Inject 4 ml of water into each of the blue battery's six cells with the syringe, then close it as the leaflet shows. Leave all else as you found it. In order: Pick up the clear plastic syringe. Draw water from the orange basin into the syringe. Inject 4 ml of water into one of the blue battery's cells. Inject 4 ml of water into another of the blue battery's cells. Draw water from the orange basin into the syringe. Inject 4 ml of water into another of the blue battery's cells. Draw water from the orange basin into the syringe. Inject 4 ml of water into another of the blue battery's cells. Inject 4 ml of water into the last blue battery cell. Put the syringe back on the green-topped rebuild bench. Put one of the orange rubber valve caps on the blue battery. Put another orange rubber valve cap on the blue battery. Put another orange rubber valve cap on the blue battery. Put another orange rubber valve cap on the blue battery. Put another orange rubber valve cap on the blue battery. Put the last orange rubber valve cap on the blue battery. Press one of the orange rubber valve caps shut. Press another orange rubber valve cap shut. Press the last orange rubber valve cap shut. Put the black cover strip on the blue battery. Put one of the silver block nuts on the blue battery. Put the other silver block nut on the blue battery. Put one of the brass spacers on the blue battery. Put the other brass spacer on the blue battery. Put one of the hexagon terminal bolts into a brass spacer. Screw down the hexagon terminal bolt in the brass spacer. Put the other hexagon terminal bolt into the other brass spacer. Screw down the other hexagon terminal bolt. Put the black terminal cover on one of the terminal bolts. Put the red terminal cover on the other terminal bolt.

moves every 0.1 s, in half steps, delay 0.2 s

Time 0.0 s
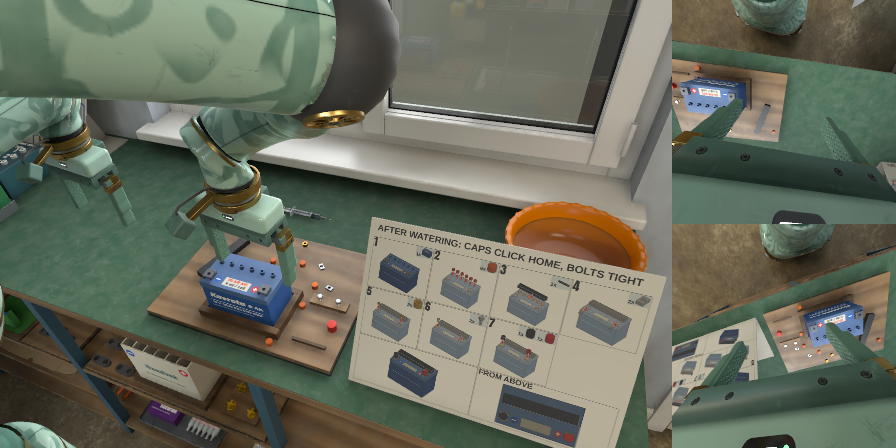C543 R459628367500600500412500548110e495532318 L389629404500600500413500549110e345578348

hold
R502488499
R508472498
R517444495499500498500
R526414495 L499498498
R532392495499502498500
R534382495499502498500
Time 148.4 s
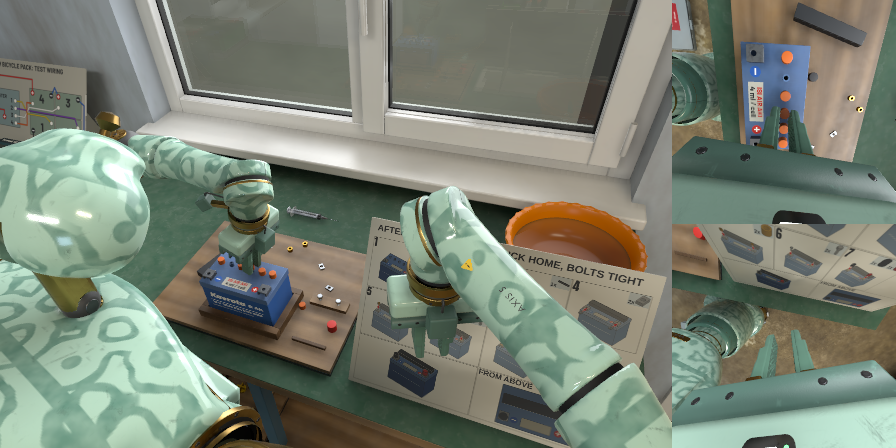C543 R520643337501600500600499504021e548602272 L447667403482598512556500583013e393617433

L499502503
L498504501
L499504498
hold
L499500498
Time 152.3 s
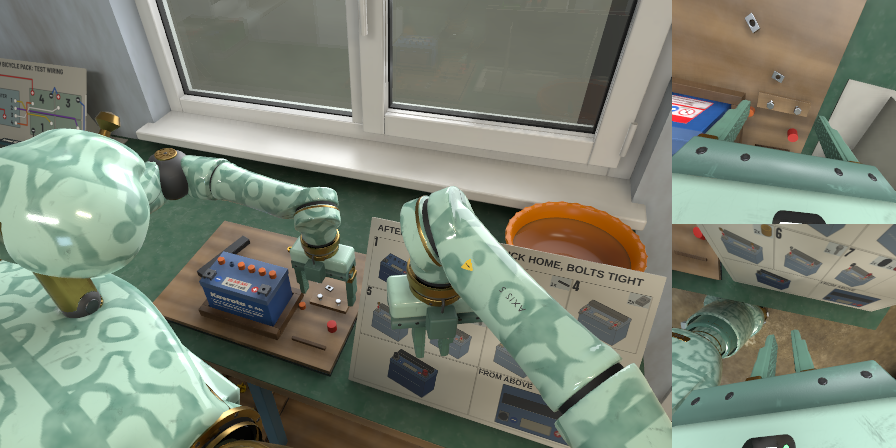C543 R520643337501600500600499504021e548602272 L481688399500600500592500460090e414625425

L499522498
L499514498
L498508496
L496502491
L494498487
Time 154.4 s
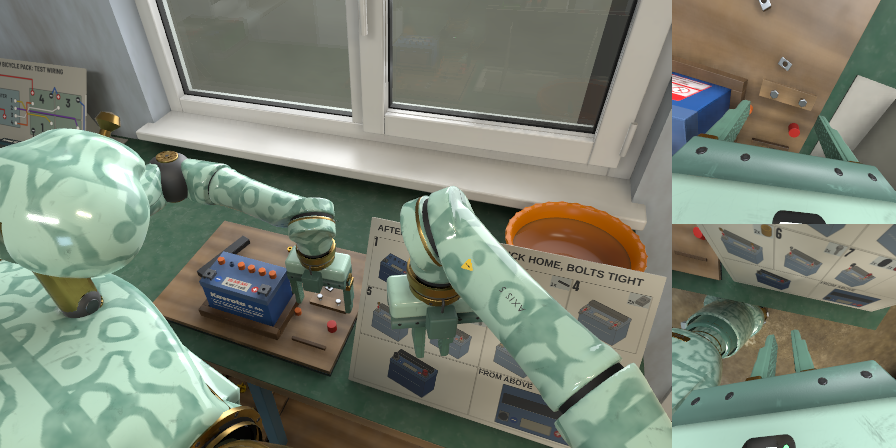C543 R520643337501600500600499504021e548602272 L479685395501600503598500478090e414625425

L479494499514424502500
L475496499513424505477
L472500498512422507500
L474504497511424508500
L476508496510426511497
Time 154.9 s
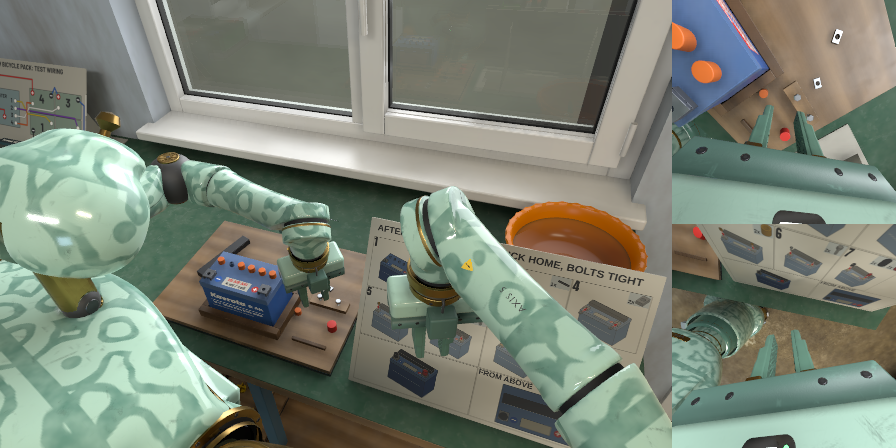C543 R520643337501600500600499504021e548602272 L474683395493599514588500548022e416626424

L480510496508430512500
L486508498506446508500
L493506499504464505500
L496502500501482502500
L497500499
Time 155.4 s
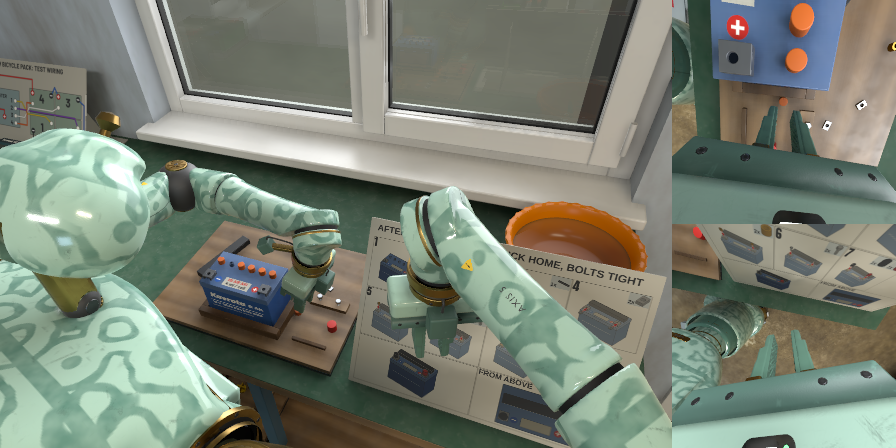C543 R520643337501600500600499504021e548602272 L469685394476596512544500590019e418630422

hold
hold
hold
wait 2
L496514500501500502500
L492528502
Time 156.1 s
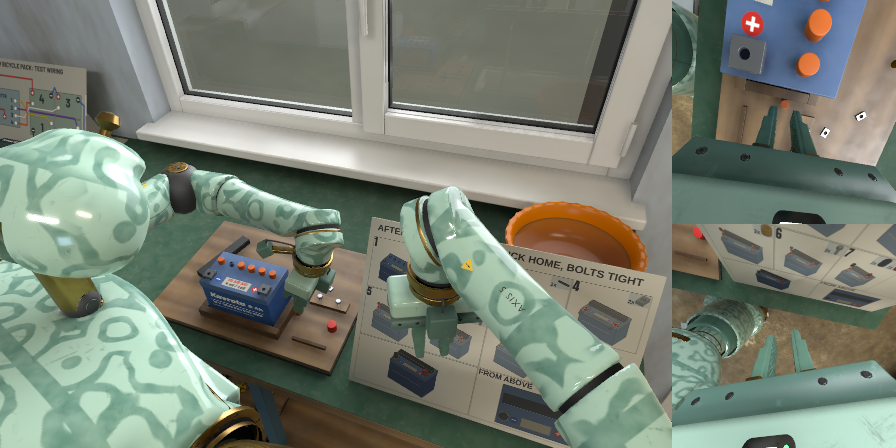C543 R520643337501600500600499504021e548602272 L469686394475596510540500592019e418630422

L491530504
L493524503
L496512500502502499500
L497504499
L500500500500500500500
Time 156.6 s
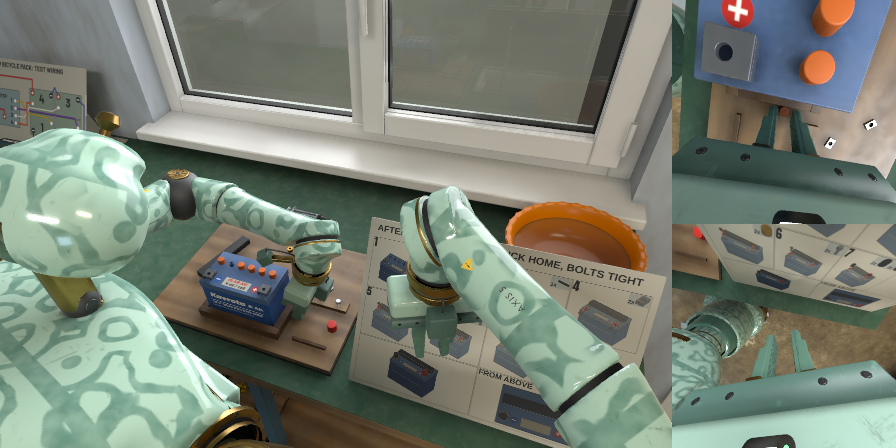C543 R520643337501600500600499504021e548602272 L467692395475596511540500592019e417634422

L500498500500500500493
L499498498500500500500
hold
hold
hold
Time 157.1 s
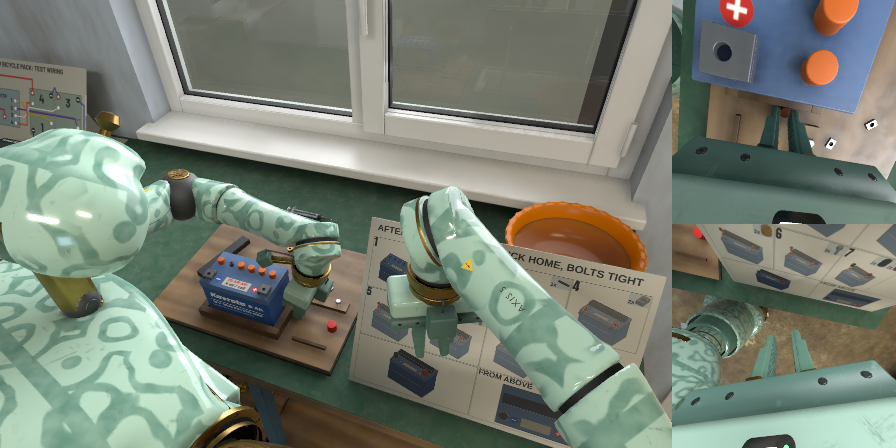C543 R520643337501600500600499504021e548602272 L467692395475596511540500591013e417634422

L504482498
L505460497
L509432496
L506408495e509430505
L494394501e495418509
L474394510
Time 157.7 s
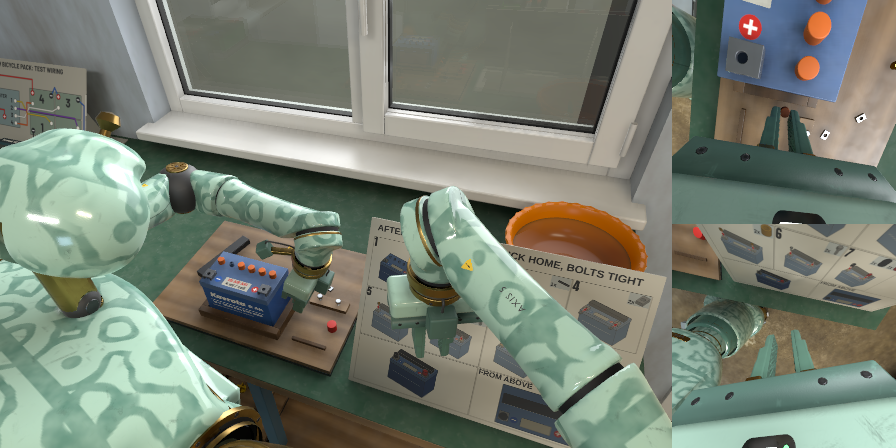C543 R520643337501600500600499504021e548602272 L469678394475596511541500591013e419624422

L448412521
L426436531
L410466539
L401494543
L409520537
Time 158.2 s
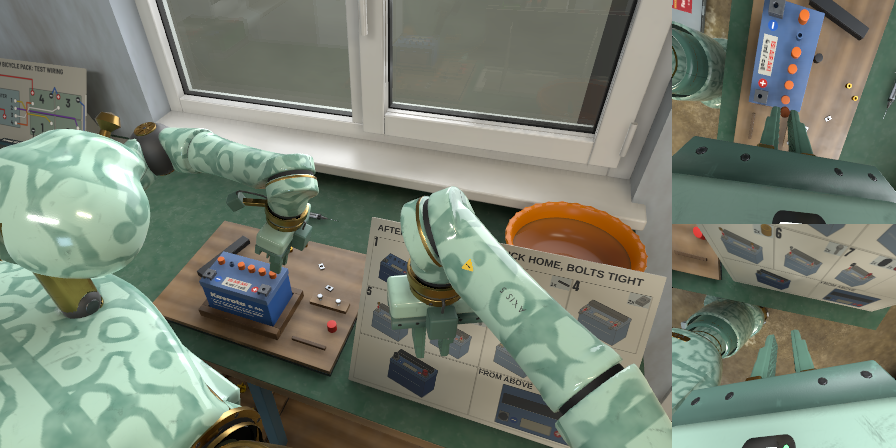C543 R520643337500600500600500504021e548602272 L456658400475596512540499591013e404609430

L425534529
L451532519
L474524510
L489512505
hold
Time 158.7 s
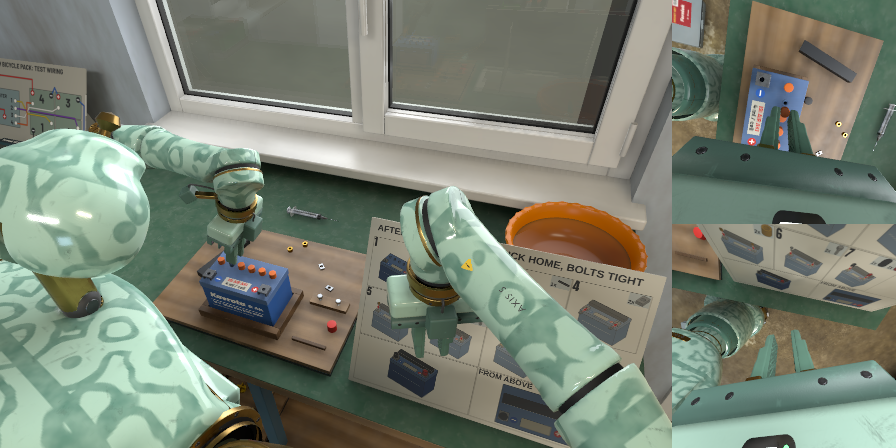C543 R520643337501600500600499504021e548602272 L437664408475596511540500591013e386613434

hold
hold
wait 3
L499504498
L500510500
L500510500
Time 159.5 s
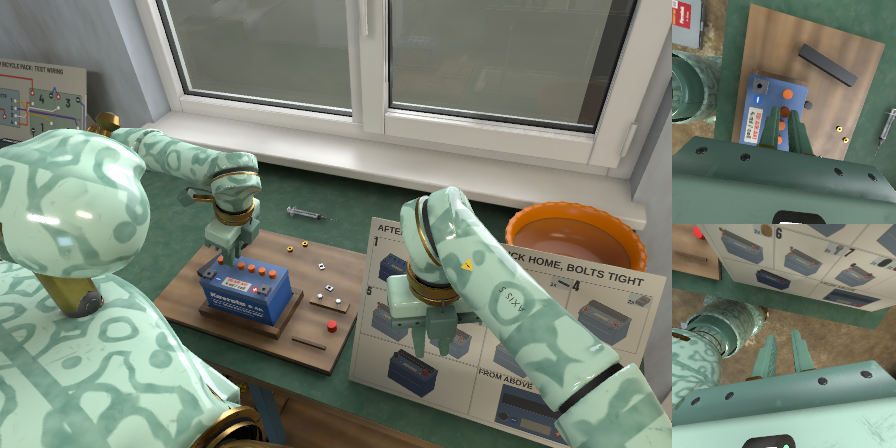C543 R520643337501600500600499504021e548602272 L436665408474596511540500592013e386614434

hold
L497502499
hold
L496500497
L498500496
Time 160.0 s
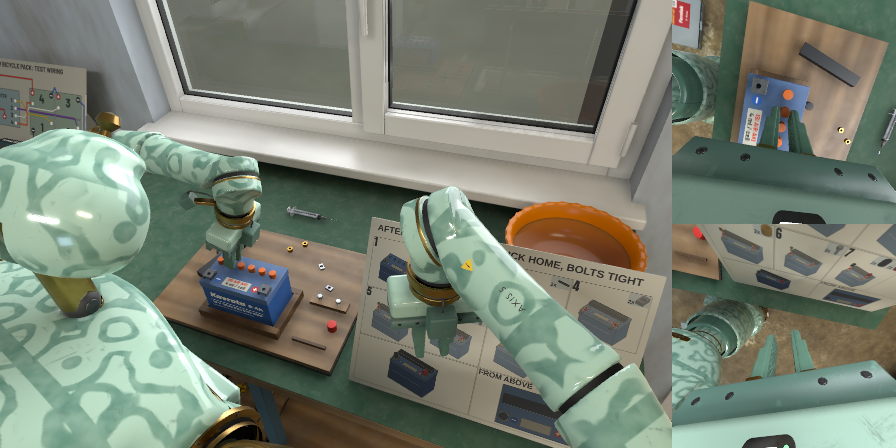C543 R520643337501600500600499504021e548602272 L436667408474596511540500592013e386615434

L501502497
L502502499
hold
L499500503
L498502501
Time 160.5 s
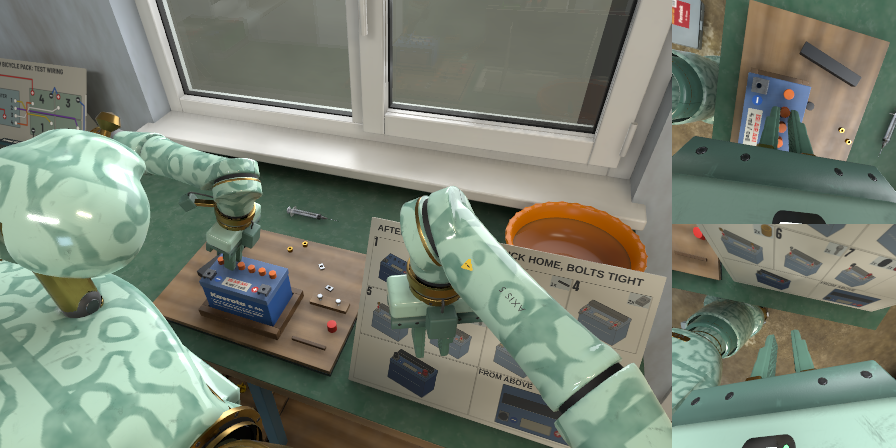C543 R520643337501600500600499504021e548602272 L436668408474596511540500592013e386615434

L499504498
hold
L499500498
hold
hold
hold
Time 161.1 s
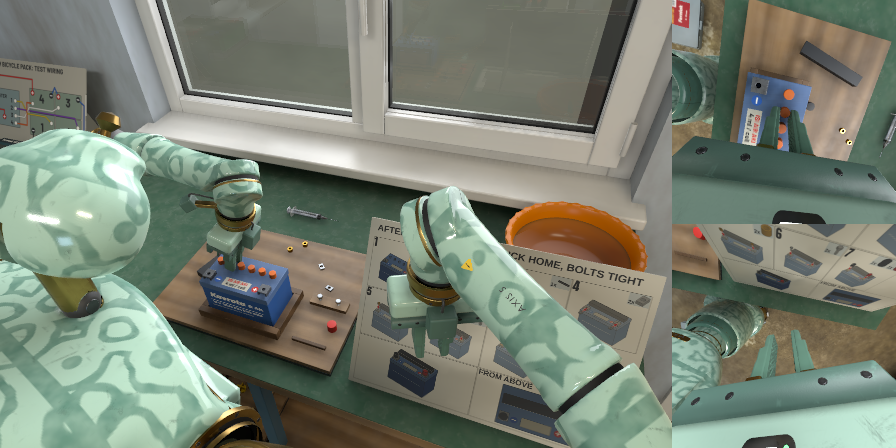C543 R520643337501600500600499504021e548602272 L436668408474596511540500592013e386616434

L499500498500500500506
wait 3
L500494500
L500486500
L496482502497500495496
L488482503495500489500
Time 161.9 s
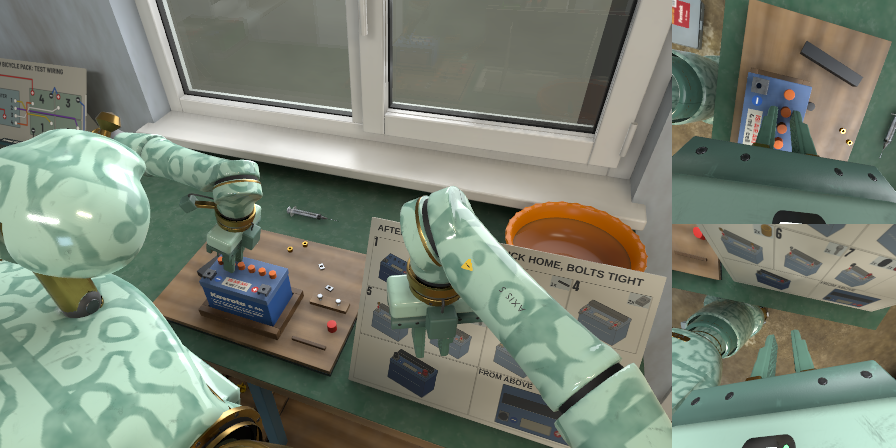C543 R520643337501600500600499504021e548602272 L436668408474596511540500592019e386615434

L481490507491498482494
L476498509487498473500
L476500509489500472492
L479500508491500478500
L487508504493500486500
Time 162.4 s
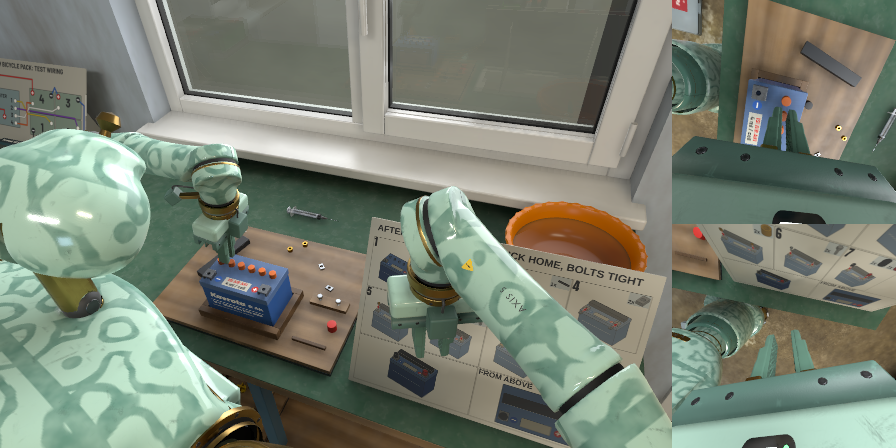C543 R520643337500600500600500504021e548602272 L432665410491600503540501592000e369620435

L494520501497500493500
L498518501
L500510500
L500504500
L499496498
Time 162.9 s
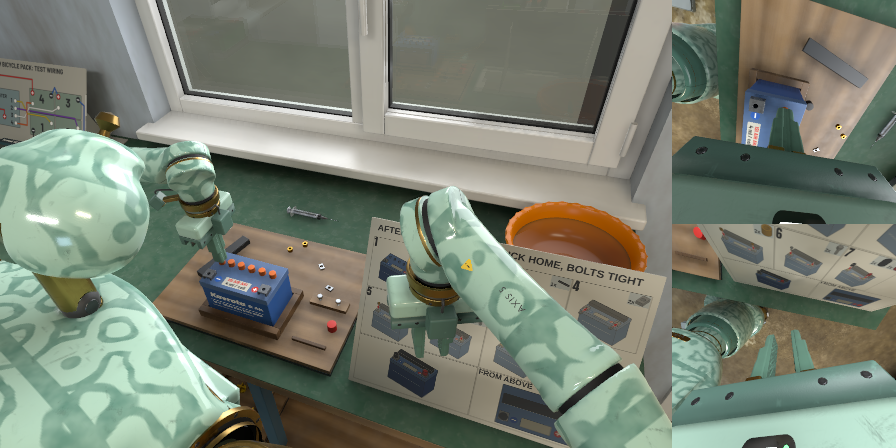C543 R520643337501600500600499504021e548602272 L430667411501600500540500592000e362623434

L511492495
L529494486
L532502484
L518512491
L504512498
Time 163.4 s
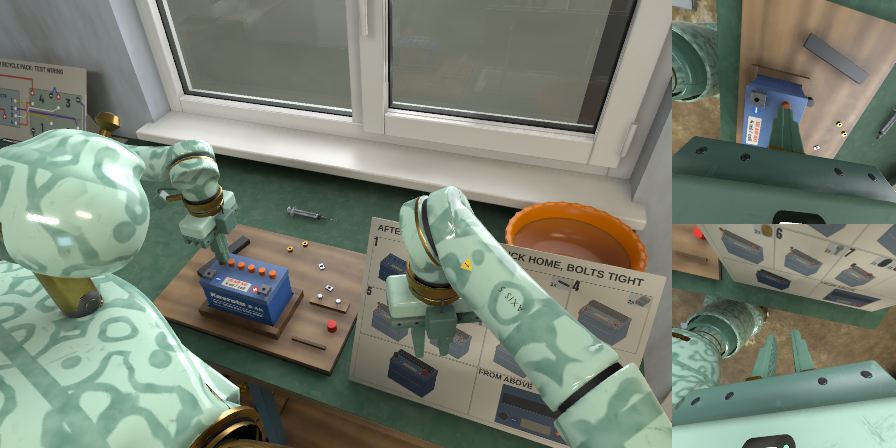C543 R520643337501600500600499504021e548602272 L434666409500600500540500592000e368623435

hold
L500504500
L500496500
L511492495
L531494485
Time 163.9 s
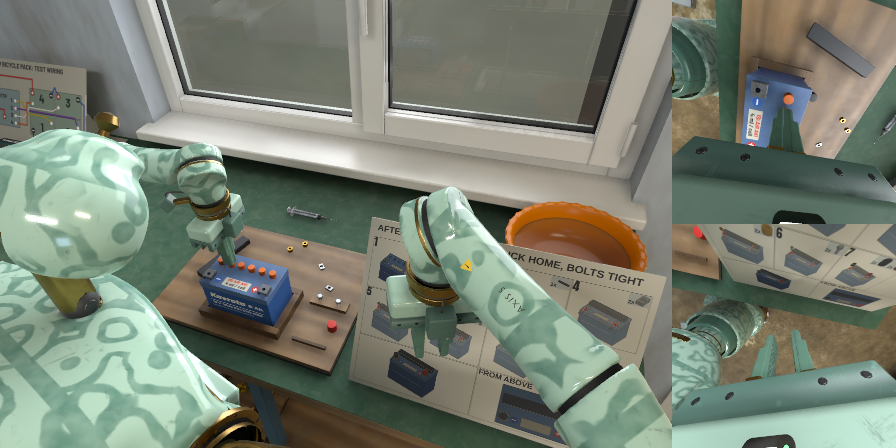C543 R520643337501600500600499504021e548602272 L435667409500600500540500592000e369623435

L532502484
L516512492
L504512498
L500510500
L500504500
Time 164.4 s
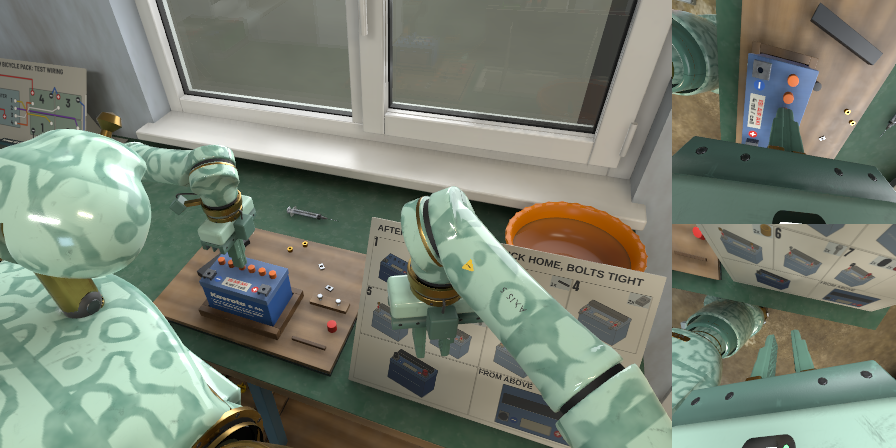C543 R520643337501600500600499504021e548602272 L441667406500600500540500592000e375624435

L499494498
L511490495
L529494486
L532504484
L518512491
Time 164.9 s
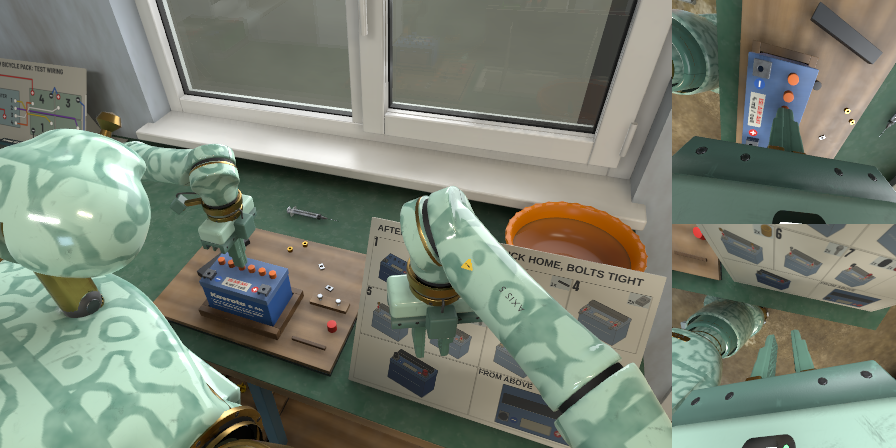C543 R520642337501600500600499504021e548602272 L444666405500600500540500592000e379623435

L504512498
hold
L498504501
L497494499
L509490496
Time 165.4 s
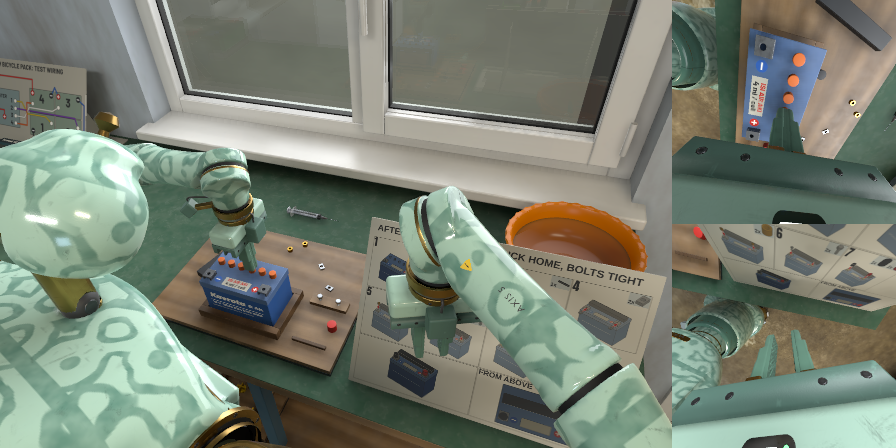C543 R520643337501600500600499504021e548602272 L446667404500600500540500592000e382624435

L529494486
L532504484
L518512491
L504512498
hold
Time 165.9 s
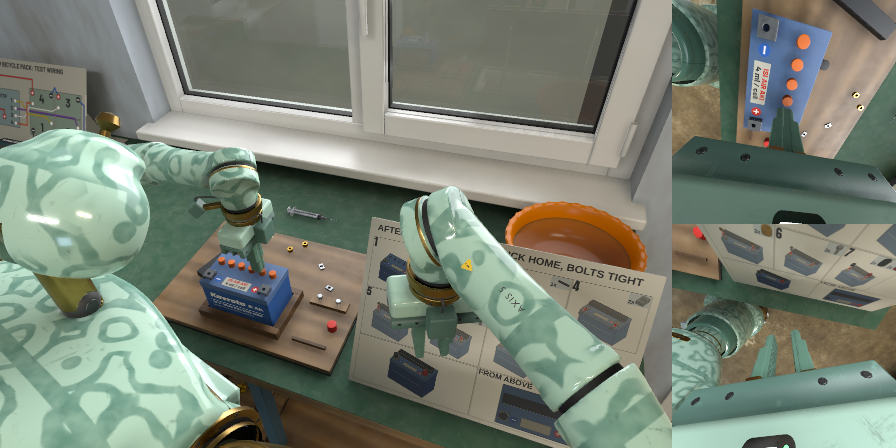C543 R520643337501600500600499504021e548602272 L451667402500600500540500592000e388624434

L500504500
L500494500
L511490495
L529494486
L532504484
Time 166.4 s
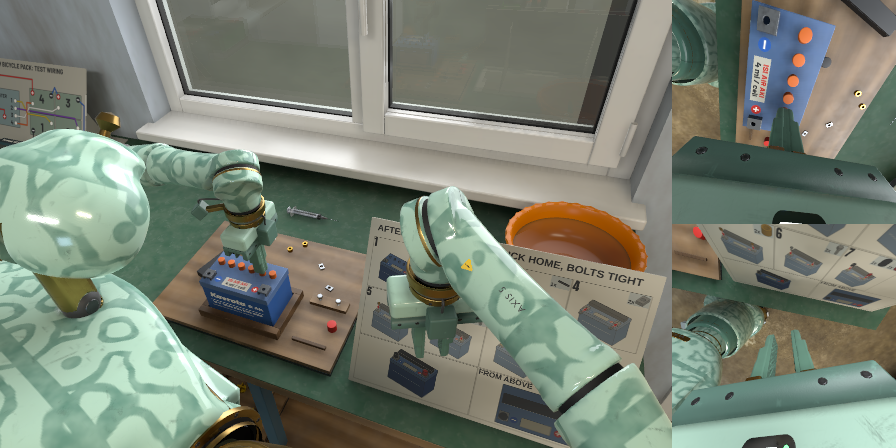C543 R520643337501600500600499504021e548602272 L452666402500600500540500592000e389624434

L518512491
L503512496
hold
L499504498
L497494499
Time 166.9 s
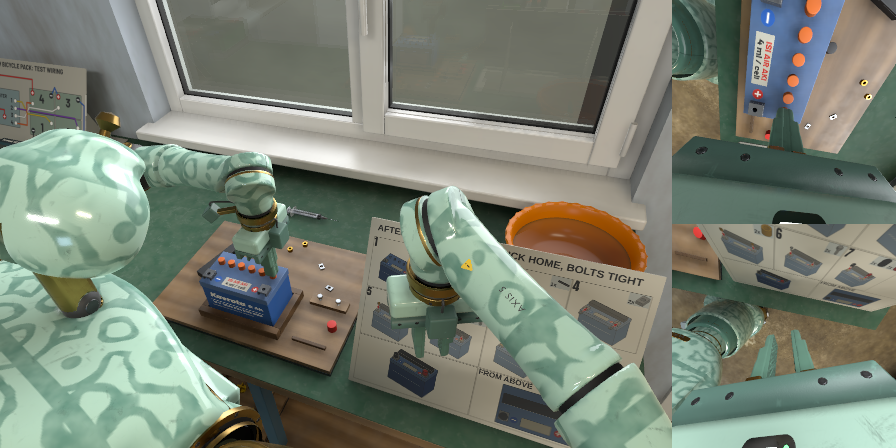C543 R520642337501600500600499504021e548602272 L457667399500600500540500592000e394624433

L497490499
L500490500
L500496500
hold
hold
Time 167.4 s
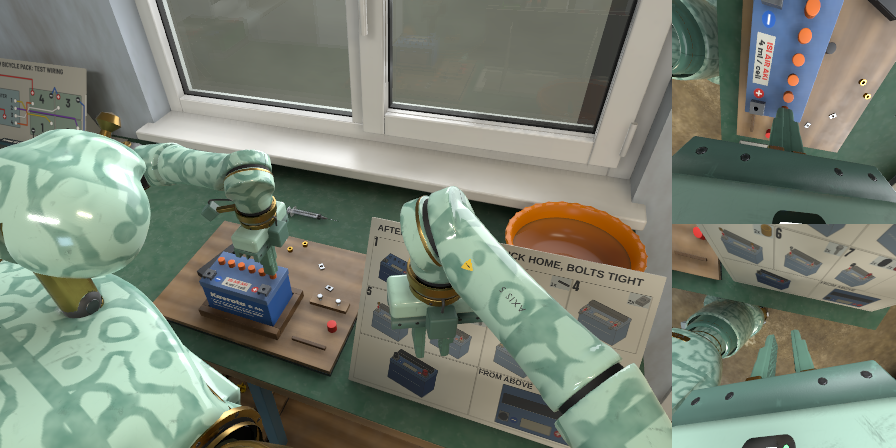C543 R520643337501600500600499504021e548602272 L457666399500600500540500592000e394623433

L496490502500508500500
L494482505500520500500
L482478518500544500500
L470478534500568500510
L452486557500582500500
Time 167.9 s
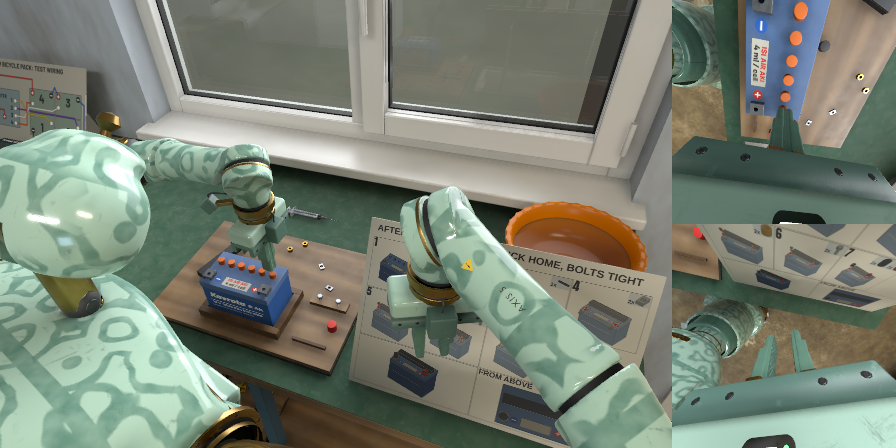C543 R520643337501600500600499504021e548602272 L455663401500600500556500583000e391620434

L438500574500588500521
L428514586500590500500
L422526591502588499508
L422540591502588499500
L428552586503588501500
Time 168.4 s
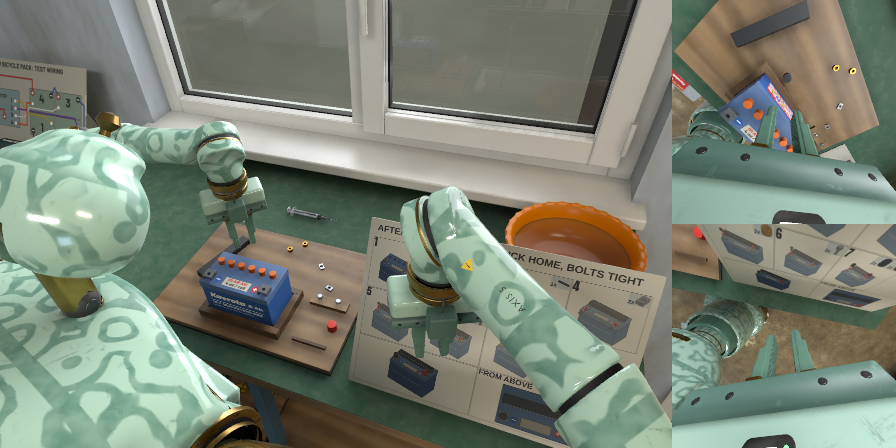C543 R520643337500600500600500504021e548602272 L438664422500600499599500517029e367614434

L441560571503588501500
L455564553502582499500
L472554534502564499500
L487536515503542501500
L495518504501520502500
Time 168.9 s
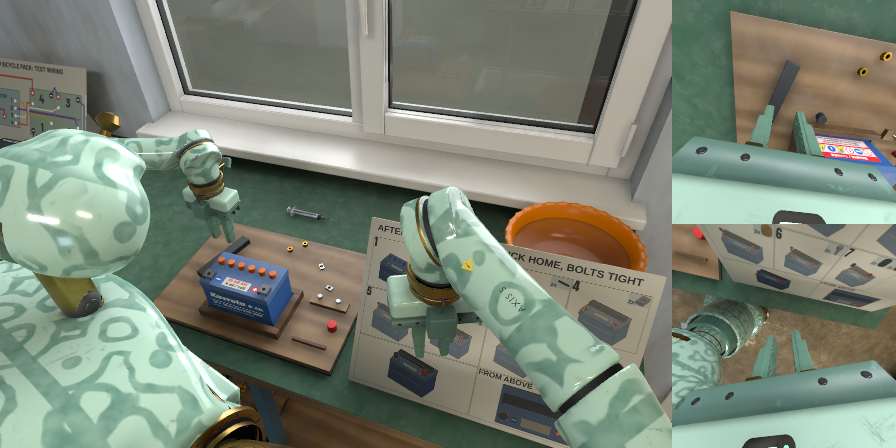C543 R520643337501600500600499504021e548602272 L424680439501600499583499444029e352618431

L498506501500506500500
hold
hold
hold
hold
hold
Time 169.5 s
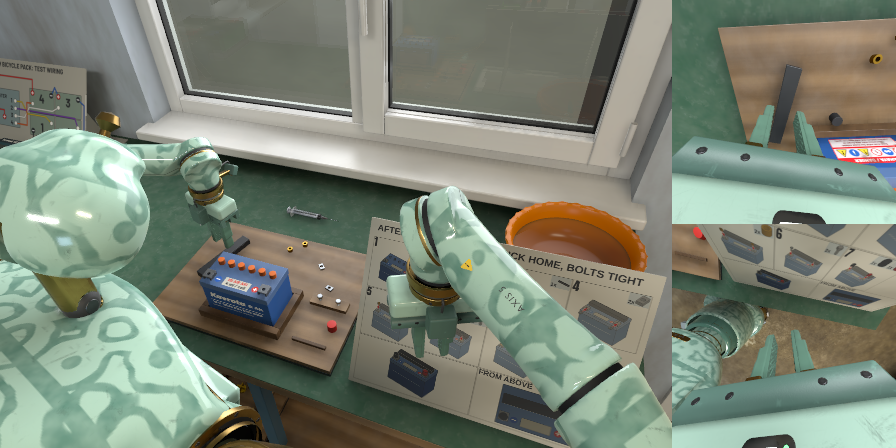C543 R520643337501600500600499504021e548602272 L423682440500600500577500437029e351619431

L501510497
L501522497
L500534500
L500538500502500499500
L499530498
L499520498
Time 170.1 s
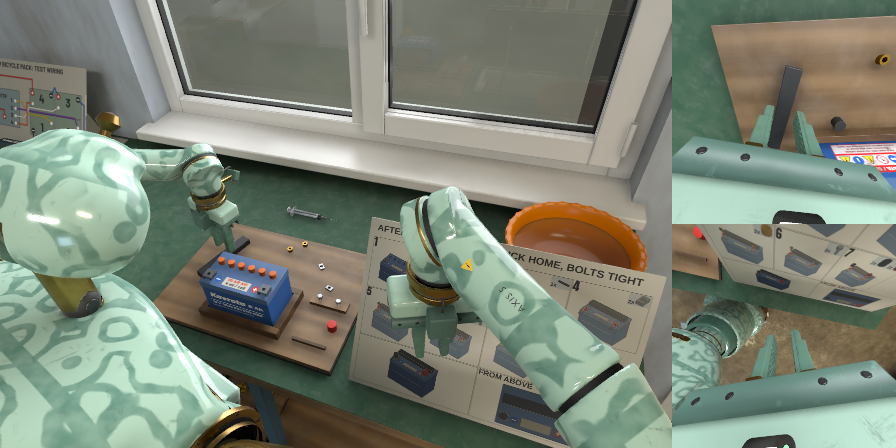C543 R520643337501600500600499504021e548602272 L423688440500600500577500437029e352622431

hold
L500502500
hold
hold
L499498498500500500471
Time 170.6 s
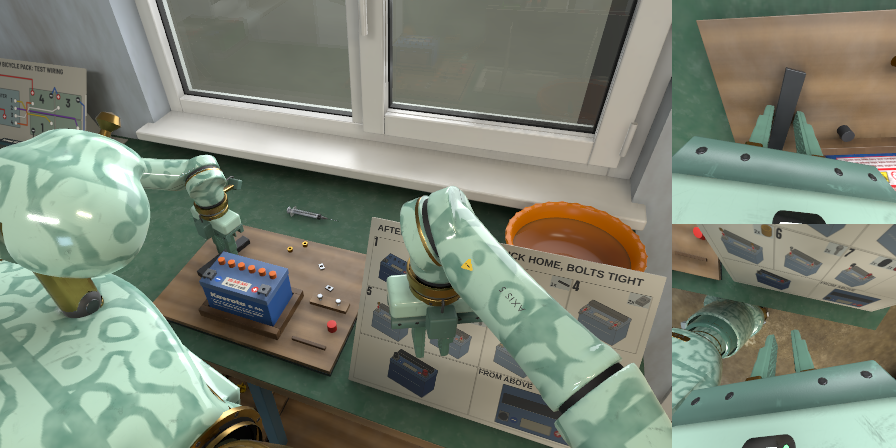C543 R520643337501600500600499504021e548602272 L423692440500600500577500437029e352623431

hold
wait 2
L500496500500502500500
L499484498500506500500
L500468496500512500500
L506440488500524500500
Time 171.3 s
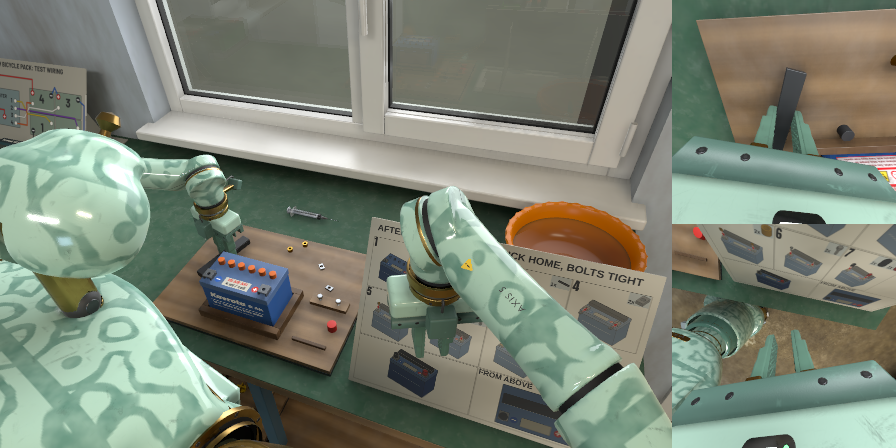C543 R520643337501600500600499504021e548602272 L423691439500600500577500436022e352622431

L512416479498536501500
L522406463499544503500
L531408449501552502500
L541420434500558500500e546450507
L550438420498560501500
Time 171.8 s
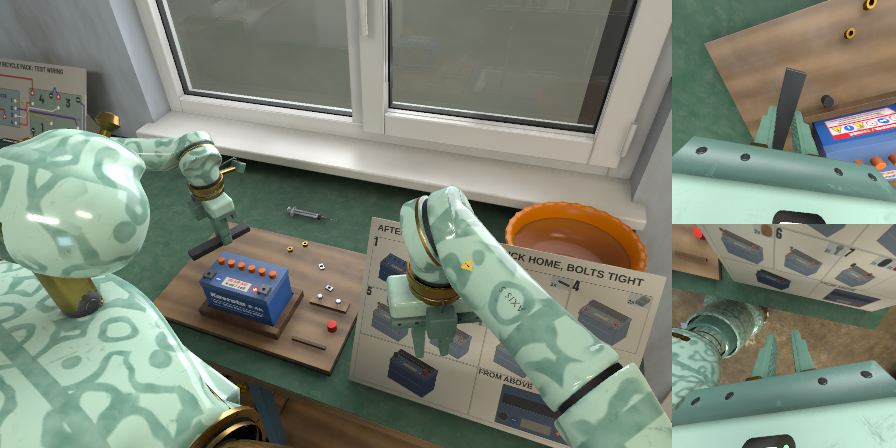C543 R520643337501600500600499504021e548602272 L427672433500600500554500416022e355613432

L556460413498564501500
L557480410498570501500
L550500420500572500500
L541518434499570498500
L526524457497554499500
